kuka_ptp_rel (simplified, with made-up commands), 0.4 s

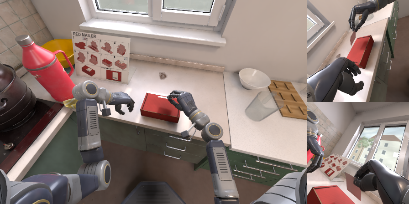R joints -27 -7 28 103 90 -33 -75, 510 -82 973, 65 53 -54, 53 19 82, 0, tips 15 42 124, 20 54 125, 4 52 125, -13 49 121, -28 51 109. L joints -2 24 10 96 31 -100 -53, 480 137 910, 0 -2 -100, -55 84 -2, 23, tips 15 -29 124, 21 -66 125, 4 -69 125, -13 -69 122, -27 -72 109. Torso joints 613. Base. Head 0 52. Camera 108 0 1467, 61 0 -79, 0 -100 0

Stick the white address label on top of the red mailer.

R: PTP_REL {A1 2.39, A2 5.22, A3 1.71, A4 -9.52, A5 11.76, A6 -6.20, A7 -13.59}
L: PTP_REL {A1 -2.39, A2 15.41, A3 -5.31, A4 -24.05, A5 1.30, A6 2.47, A7 -10.83}
L: GRIP(28.1)
